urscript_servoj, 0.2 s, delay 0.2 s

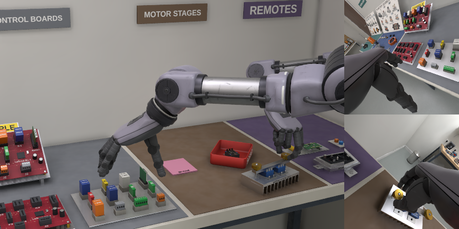R joints 3 26 74 49 -107 -142, 283 -414 943, 2 1 -100, -72 70 -1, 31, tips 15 24 125, 23 70 125, 5 71 126, -11 40 66, -27 37 59. L joints 30 -17 54 157 49 -167, 623 -16 1036, 0 0 -100, -100 0 0, 96, tips 15 12 123, 26 -105 124, 5 -106 125, -16 -106 122, -40 -102 103. Torso joints 739. Base. Camera 385 926 1483, 16 -94 -32, -99 -17 2
servoj([0.0439, 0.4477, 1.2916, 0.8548, -1.8658, -2.4831]) # right
rq_move(172) # right
set_thumb([0.015, 0.024, 0.125]) # right
set_index([0.023, 0.070, 0.125]) # right
set_middle([0.005, 0.071, 0.126]) # right
set_ring([-0.011, 0.040, 0.066]) # right
set_little([-0.027, 0.037, 0.059]) # right
servoj([0.5212, -0.3045, 0.9508, 2.7375, 0.8619, -2.9094]) # left
rq_move(0) # left
set_thumb([0.015, 0.012, 0.123]) # left
set_index([0.026, -0.105, 0.124]) # left
set_middle([0.005, -0.106, 0.125]) # left
set_ring([-0.016, -0.106, 0.122]) # left
set_little([-0.040, -0.102, 0.103]) # left
set_torso([0.739])
set_base([0.000, 0.000, 0.0000])

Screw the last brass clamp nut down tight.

servoj([0.0874, 0.3934, 1.2322, 0.7079, -1.9159, -2.6334]) # right
rq_move(241) # right
set_thumb([0.015, 0.033, 0.125]) # right
set_index([0.021, 0.061, 0.126]) # right
set_middle([0.005, 0.063, 0.126]) # right
set_ring([-0.012, 0.040, 0.066]) # right
set_little([-0.027, 0.038, 0.060]) # right
servoj([0.5216, -0.3039, 0.9506, 2.7394, 0.8624, -2.9102]) # left
set_base([0.000, 0.000, 0.0001])
